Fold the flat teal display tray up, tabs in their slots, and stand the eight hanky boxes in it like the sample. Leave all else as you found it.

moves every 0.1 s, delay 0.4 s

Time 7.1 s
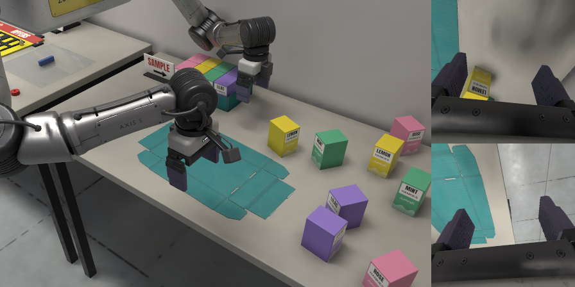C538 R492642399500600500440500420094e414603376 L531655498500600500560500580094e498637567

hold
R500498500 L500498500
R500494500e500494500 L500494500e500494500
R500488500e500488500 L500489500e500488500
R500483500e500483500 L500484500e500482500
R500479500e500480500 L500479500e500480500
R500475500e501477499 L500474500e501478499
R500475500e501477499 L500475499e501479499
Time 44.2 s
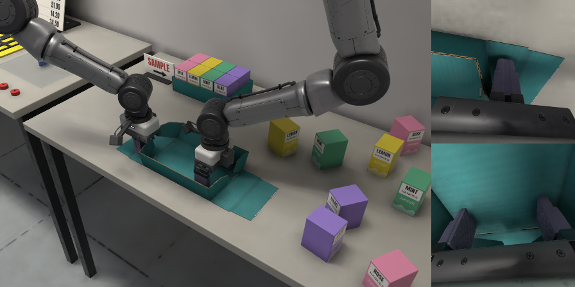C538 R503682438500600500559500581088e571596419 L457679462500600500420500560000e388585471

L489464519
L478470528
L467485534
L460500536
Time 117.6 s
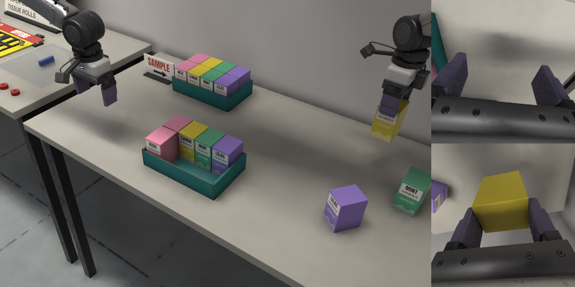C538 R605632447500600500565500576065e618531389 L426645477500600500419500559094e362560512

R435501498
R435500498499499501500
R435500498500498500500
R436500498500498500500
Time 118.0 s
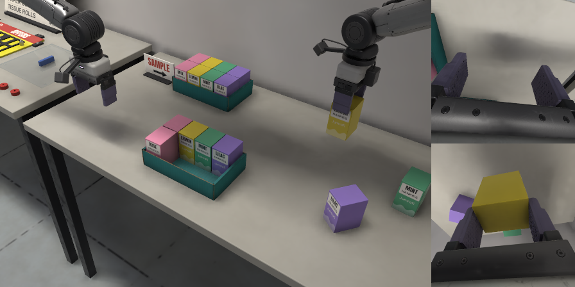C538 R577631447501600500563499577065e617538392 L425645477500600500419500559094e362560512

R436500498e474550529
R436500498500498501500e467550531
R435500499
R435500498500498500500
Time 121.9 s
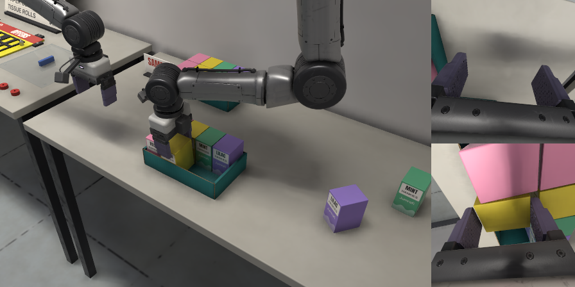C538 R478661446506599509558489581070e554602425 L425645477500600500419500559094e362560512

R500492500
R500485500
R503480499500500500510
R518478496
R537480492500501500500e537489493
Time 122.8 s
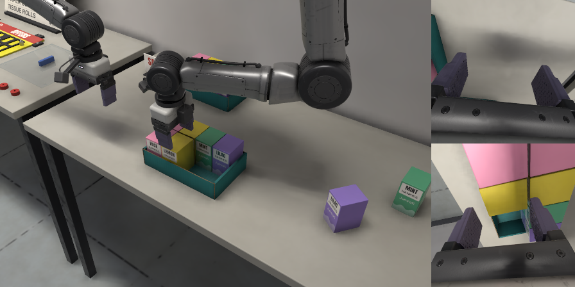C538 R481653445506599509558489581070e558600424 L425645477500600500419500559094e362560512

R561502488499502500500e550463482
R560502488499502501500
R560501487498501501500
R560501487
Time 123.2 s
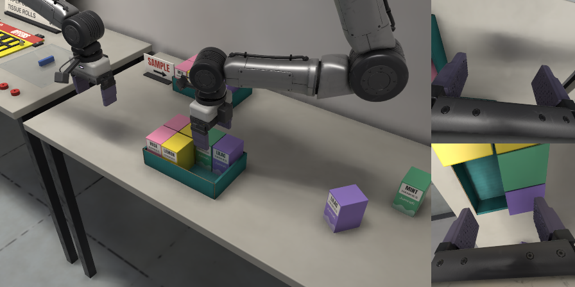C538 R505650440505600508559491580080e581591416 L425645477500600500419500559094e362560512

R561502488499501501500e531454477
R561502487e526454478
R561501488499501500500e521456479
R560501488499501501500
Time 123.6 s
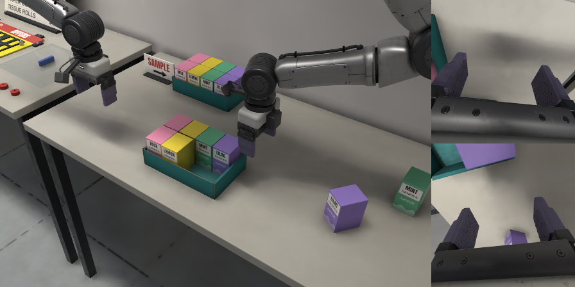C538 R531651434504600505561493579080e601573407 L425645477500600500419500559094e362560512

R559501488499502501500
R560501487
R560501488499501500500
R560501488498501501500
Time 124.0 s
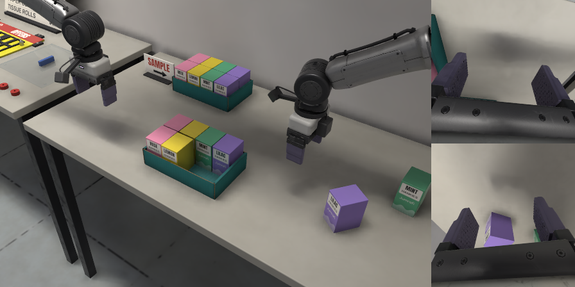C538 R557651428503600504562495578080e612554396 L425645477500600500419500559094e362560512

R560501488
R560502487499501500500
R560502487499502500500e500489494
R556501489499501501500e500493496
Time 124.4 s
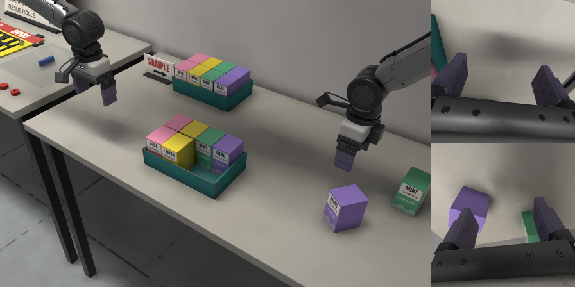C538 R583652422502600503564497577080e616538388 L425645477500600500419500559094e362560512

R535500493e500497498
hold
R500500500
hold
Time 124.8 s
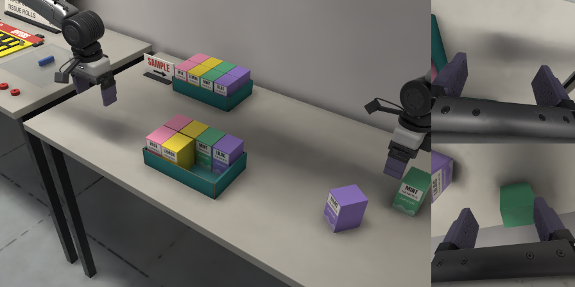C538 R609653416501600501565499576080e616531385 L425645477500600500419500559094e362560512

R500500500
R499502500500500500497
R499511501
R500520501500499500500
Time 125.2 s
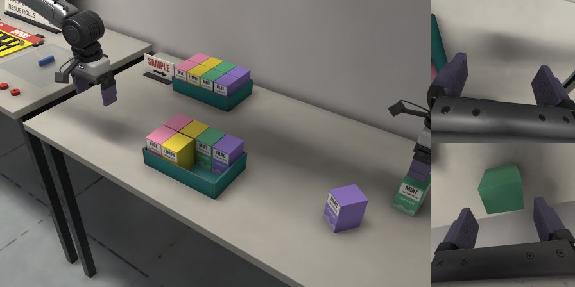C538 R618652415500600500565500576080e616530385 L425645477500600500419500559094e362560512

R499521501
R499517500500500500497
R500511499
R501506500500500500497
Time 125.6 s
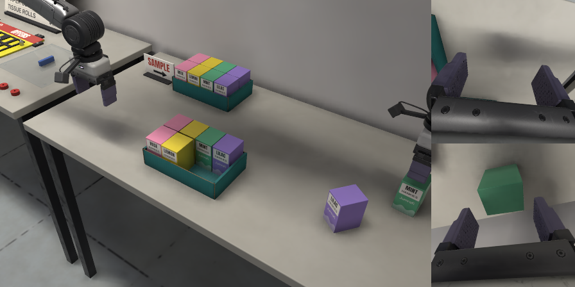C538 R618654415500600500565500576080e617532386 L425645477500600500419500559094e362560512

R500503500
R500501500500500500497
hold
R500499500500500499497
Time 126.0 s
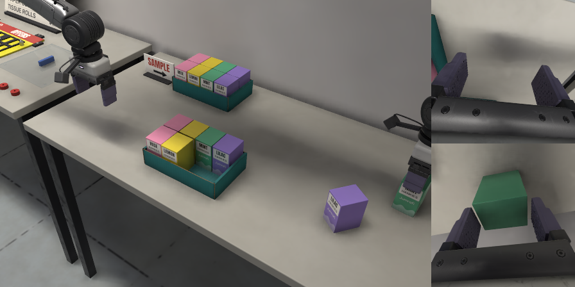C538 R618662415500600500565500576074e617537390 L425645477500600500419500559094e362560512

hold
R500500499500500500497
hold
R501498501
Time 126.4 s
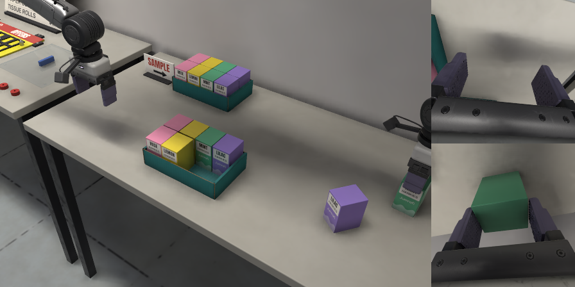C538 R618663415500600501565500576068e617538391 L425645477500600500419500559094e362560512

R500491501
R500481500
R500465499
R500452500
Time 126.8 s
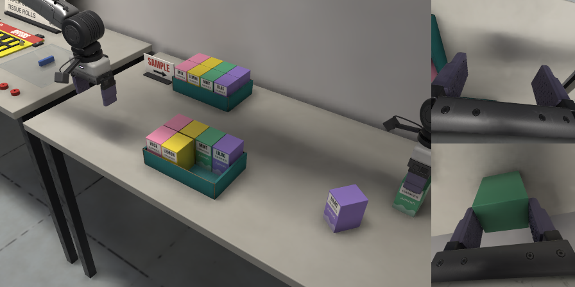C538 R618663415500600500565499576065e617538391 L425645477500600500419500559094e362560512

R498446500
R491449502
R472463505500499500500
R453479508
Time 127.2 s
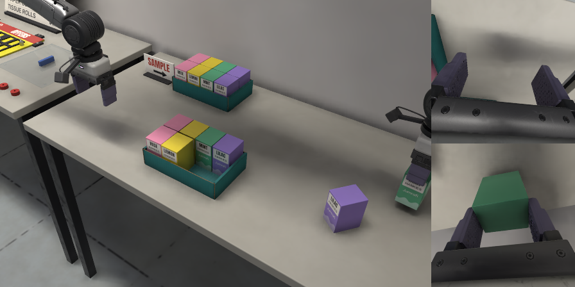C538 R618654415500600500565499576065e616531385 L425645477500600500419500559094e362560512

R441492510500499501500
R438498511500499501500
R438500511500498500500
R437500511e510524525
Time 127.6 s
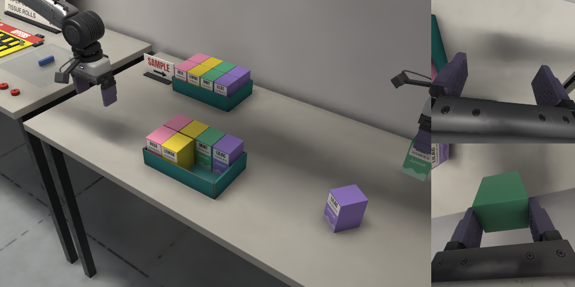C538 R613633416501600500565499576065e611518372 L425645476500600500419500559094e362560512

R437500510500499501500e509530529
R439500511500499501500
R438501510
R438500511500499500500
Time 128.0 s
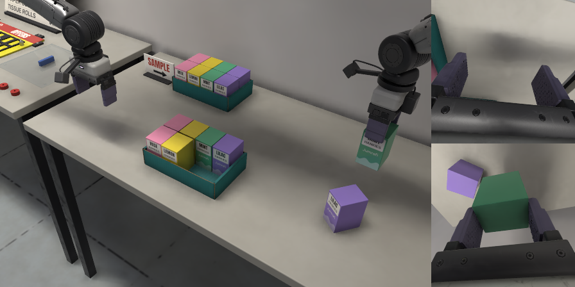C538 R587631421501600500563499578065e613522375 L425645477500600500419500559094e362560512

R438500511500498500500
R438500510e482560540
R438500510500499501500e473561540
R439500511500498501500e464559538
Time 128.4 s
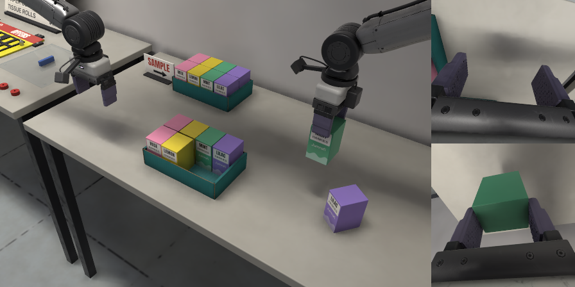C538 R560631425500600500562500579065e616538388 L425645477500600500419500559094e362560512

R439501510e456557534
R439502510500499500500e449553531
R443504509e448545526
R448507509500499500500
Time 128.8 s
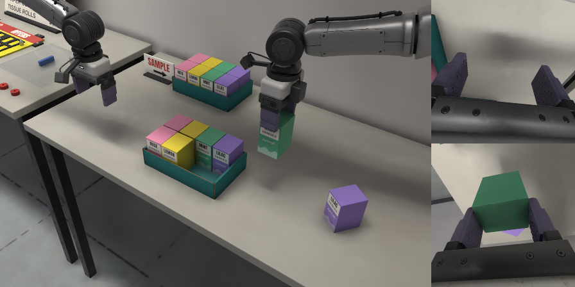C538 R534631431500600500560500580065e608564405 L425645477500600500419500559094e362560512

R454511508
R460511507
R476507504
R492502501
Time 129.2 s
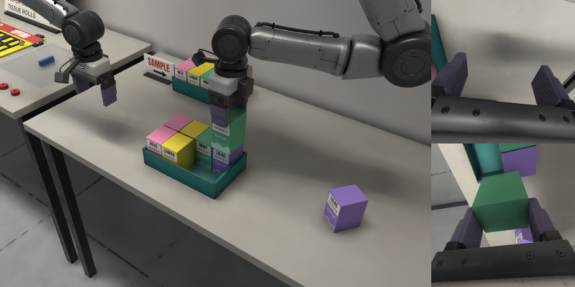C538 R510632435500600500559500581065e588586418 L425645477500600500419500559094e362560512

hold
R501500500
R500502500
R500513500
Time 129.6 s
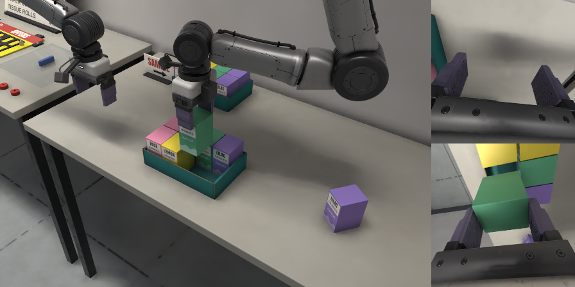C538 R491636439500600500558500581065e571596424 L425645477500600500419499559094e362560512

R500525500
R500531501e500500502
R500531502501500499500e498500504
R499529502503500498500
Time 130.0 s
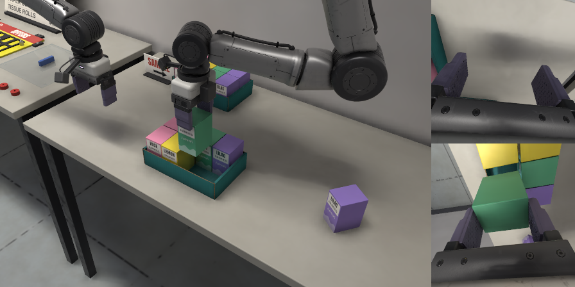C538 R491637439500600500558500581065e571596423 L425645477500600500419500559094e362560512

R496526499505500497500
R496522498505500497500
R496518499504500497500
R498513501503500498500
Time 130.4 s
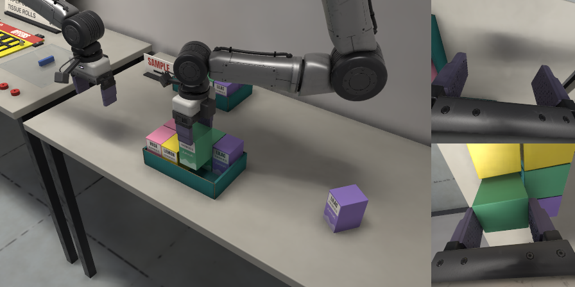C538 R491649439501600501558499581065e571596424 L425645477500600500419500559094e362560512

R499508500502500499505
hold
R500501499
hold
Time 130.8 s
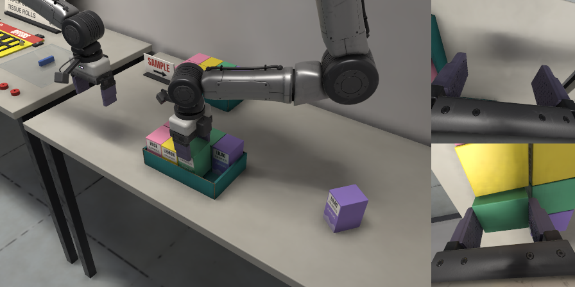C538 R490658439505600507558492581065e566598423 L425645477500600500419500559094e362560512

hold
hold
hold
hold
hold
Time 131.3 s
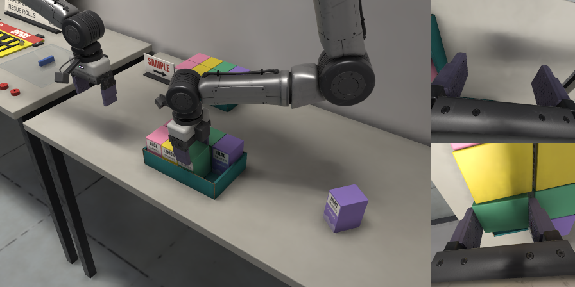C538 R489661439507599510558488581065e565598422 L425645477500600500419500559094e362560512

hold
R500497500
R500493500
R500486500
R503480498500501500510e506498501
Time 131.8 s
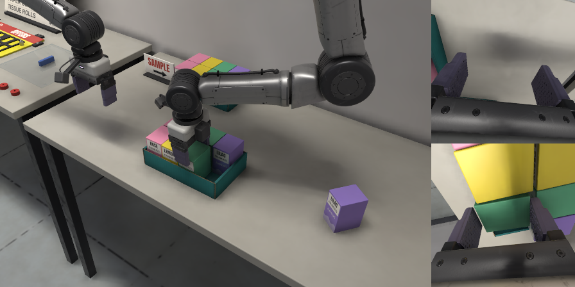C538 R489661439507599509558488581070e565598422 L425645477500600500419500559094e362560512

R519478492499504500500
R537480485499508501500
R552489479499511501500
R558498476499512502500e551467468
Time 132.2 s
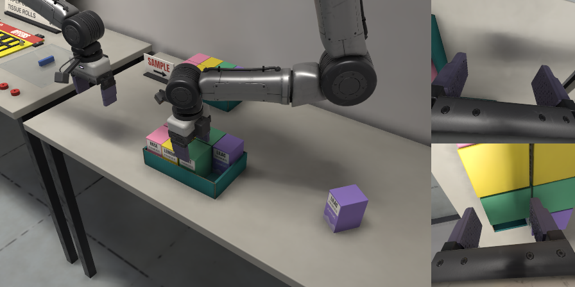C538 R489657439506599509558489581070e566598422 L425645477500600500419500559094e362560512

R559502475499513502500e550461468
R559502476499513502500e545456467
R559502475498513502500e540453466
R559502475498513502500e534451466
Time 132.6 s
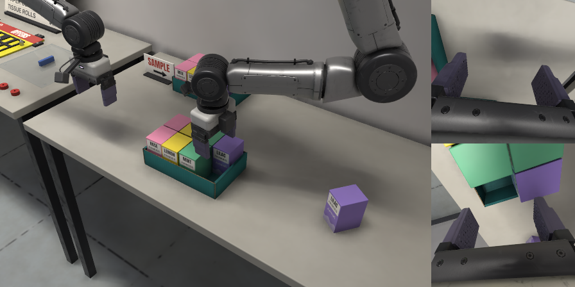C538 R506650431506600507568491573080e579591414 L425645477500600500419500559094e362560512

R559502476499513501500e528450468
R559502476499513501500e523450471
R559502476499513502500e518451473
R560502476499513502500
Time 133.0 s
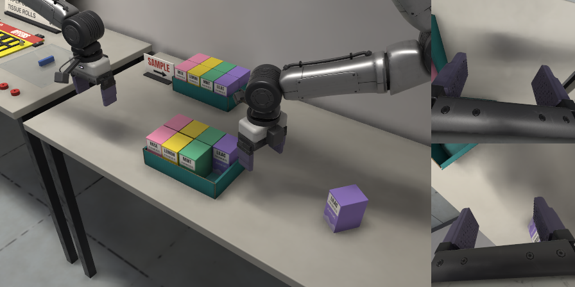C538 R532651420504600504581495558080e599573400 L425645477500600500419500559094e362560512

R559502476498513502500
R554502477498512501500
R534501486500507501500
hold
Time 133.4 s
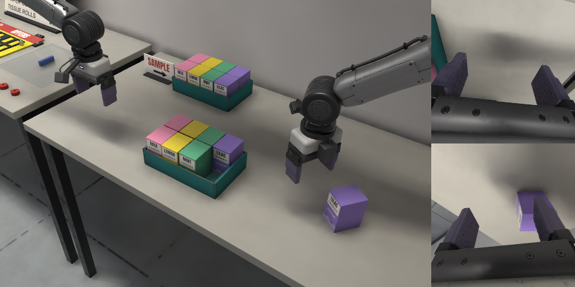C538 R557652409502600502591498541080e609551387 L425645477500600500419500559094e362560512

R500500501500500500500
hold
hold
R498511500500501500497
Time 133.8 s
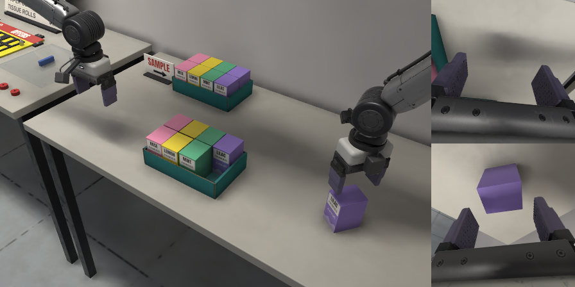C538 R576652401500600500596500528080e611536379 L425645476500600500419500559094e362560512

R498521501
R498522501
R500517500
R500511499
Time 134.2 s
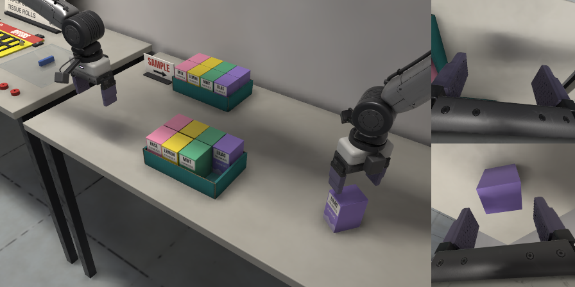C538 R576653401500600500596500528080e611536378 L425645477500600500419500559094e362560512

R500507500500500500497
hold
R500501500500500500497
hold
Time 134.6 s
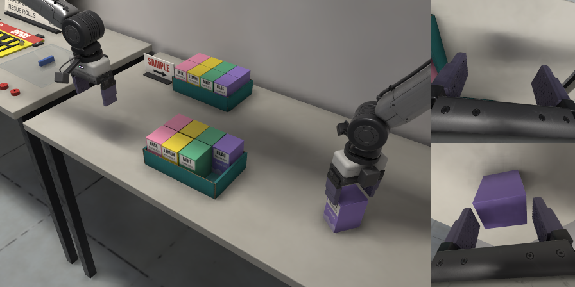C538 R575661402500600500596500527077e611543382 L425645477500600500419500559094e362560512

R500500500500500500497
hold
R500499500500500500497
hold
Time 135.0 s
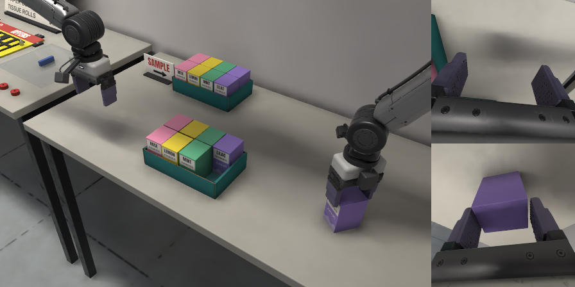C538 R575663402500600500596500527071e610545383 L425645477500600500419500559094e362560512

R500500500500500500497
hold
R500499500
R500491500
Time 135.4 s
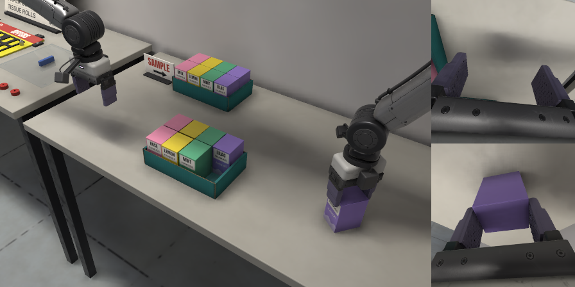C538 R575662402500600500596500527066e610545382 L425645477500600500419500559094e362560512

R501481500
R501467500e505473490
R500455500
R499450500
R495451501500499500500
R480461508500494500500
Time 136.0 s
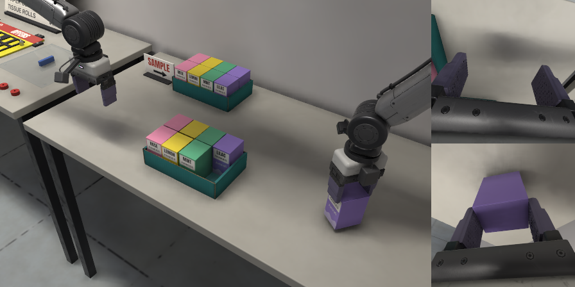C538 R575659402500600500596500527065e611542381 L425645477500600500419500559094e362560512

R464474515500488500500
R451488519500484500500
R446496520500483500500
R445500521500482500500e501556534
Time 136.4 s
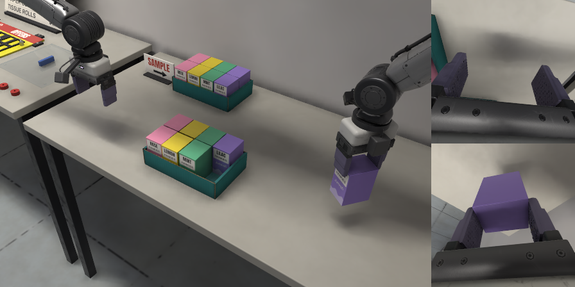C538 R575641402500600500596500527065e611525372 L425645477500600500419500559094e362560512

R446501521500482500500e495560539
R446500522500483500500e488562541
R445500521500483501500e479563542
R446502521500482500500e472562543
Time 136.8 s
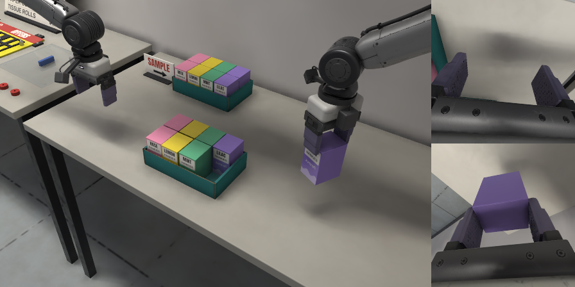C538 R556631409500600500588500547065e611534377 L425645477500600500419500559094e362560512

R447503520500483500500e465558543
R451505519500488500500e462549538
R456507517500494500500e462540530
R460509515e463533523
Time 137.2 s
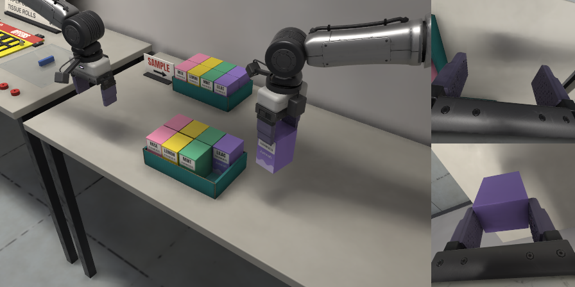C538 R532631419500600500572500569065e606561395 L425645477500600500419500559094e362560512

R465510513500499501500
R479507508
R493502503
hold
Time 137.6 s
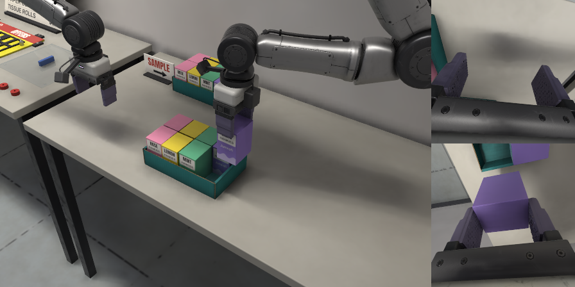C538 R511633428501600500559500581065e591583411 L425645477500600500419500559094e362560512

hold
R500513500
R500526501
R500532502500500499500
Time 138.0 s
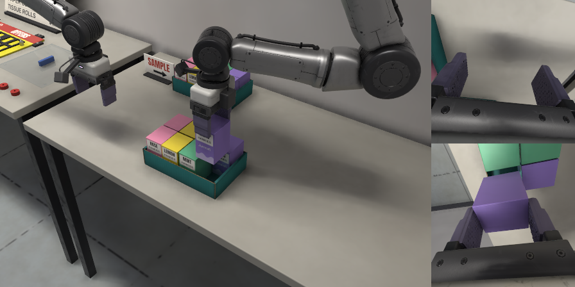C538 R501636432500600500558500582065e582590416 L425645477500600500419500559094e362560512

R499531503501500499500e495503504
R498529501503500498500e493504503
R498526499505500497500e490505499
R498522496505500497500e490505497
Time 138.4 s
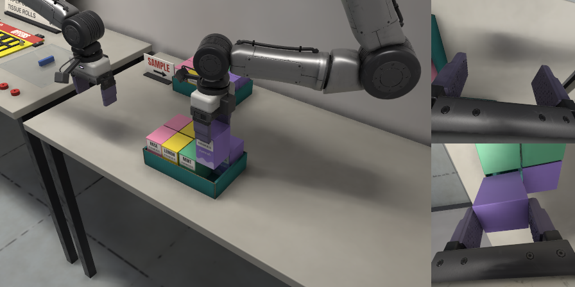C538 R501642432500600500558500582065e581590416 L425645477500600500419500559094e362560512

R499518497505500497500
R499513499503500498500
R499508500501500499505
R500504501
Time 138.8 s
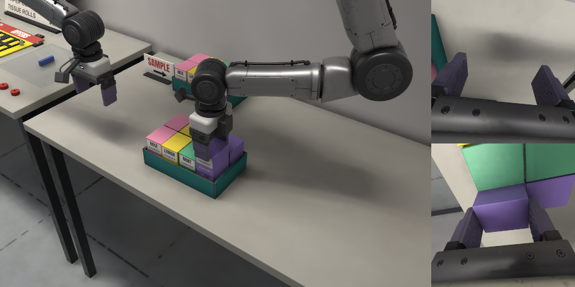C538 R501655432503600504558495581065e578592417 L425645477500600500419500559094e362560512

hold
hold
hold
hold
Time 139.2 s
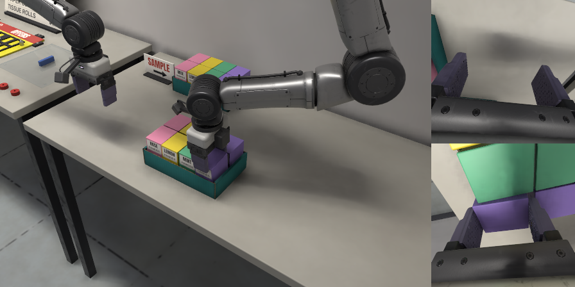C538 R500661431506599509558489581065e575594416 L425645477500600500419500559094e362560512

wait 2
R500497499
R500493499
R500486499
R501478499500500500524
